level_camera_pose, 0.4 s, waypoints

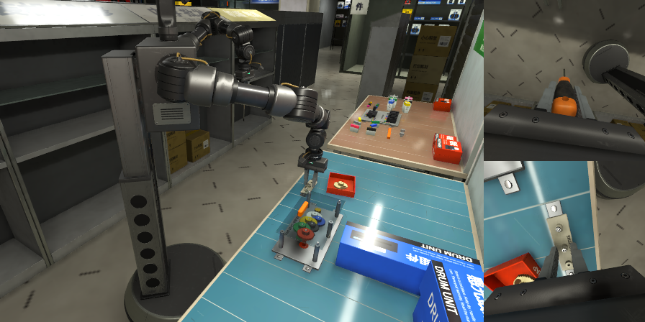R 301 637 1068, 0 100 0, -86 0 51, 24. L 19 370 1525, 0 100 0, -54 0 -84, 33. Base. Camera 661, 1 45 89, 100 -2 0
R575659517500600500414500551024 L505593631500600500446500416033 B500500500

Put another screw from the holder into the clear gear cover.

R575659517500600500414500551000 L505593631500600500446500416001
